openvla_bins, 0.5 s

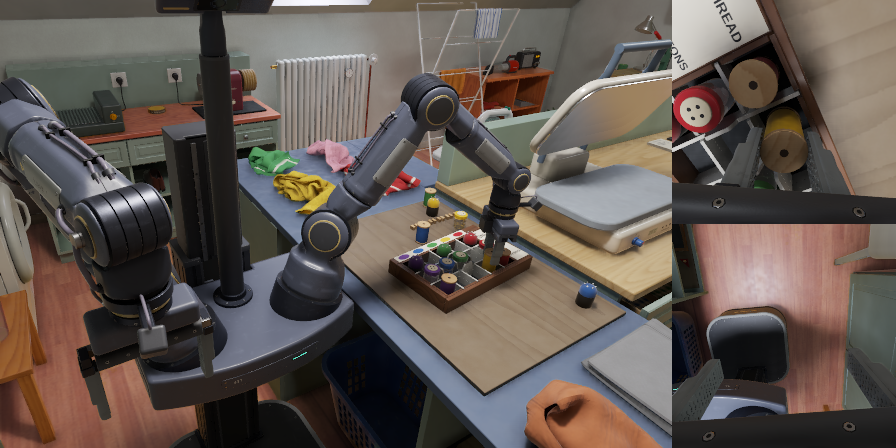R -214 193 573, -4 87 50, -84 24 -49, 110. L 400 81 1229, -4 87 50, 12 50 -86, 37. Base. Camera 1598, 4 -87 -50

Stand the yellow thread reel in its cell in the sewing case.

128 128 128 128 128 128 255 127 138 134 128 128 128 120 128 128 128
